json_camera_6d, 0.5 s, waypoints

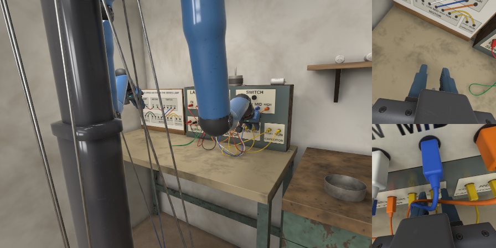R 344 14 1039, 48 48 73, 80 9 -59, 27. L -260 -103 1175, 25 58 77, 94 3 -33, 27. Base. Camera 373, -5 -98 -22
{"right": {"position": [0.344, 0.014, 1.039], "rotation": [0.345, -0.874, 0.342, 0.804, 0.087, -0.588], "gripper": 0.027}, "left": {"position": [-0.260, -0.103, 1.175], "rotation": [0.215, -0.814, 0.540, 0.943, 0.031, -0.330], "gripper": 0.027}, "base": [0.000, 0.000, 0.000]}

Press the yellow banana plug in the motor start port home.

{"right": {"position": [0.324, -0.004, 1.010], "rotation": [0.345, -0.874, 0.342, 0.804, 0.087, -0.589], "gripper": 0.027}, "left": {"position": [-0.260, -0.103, 1.175], "rotation": [0.215, -0.814, 0.540, 0.943, 0.030, -0.330], "gripper": 0.027}, "base": [0.000, 0.000, 0.000]}
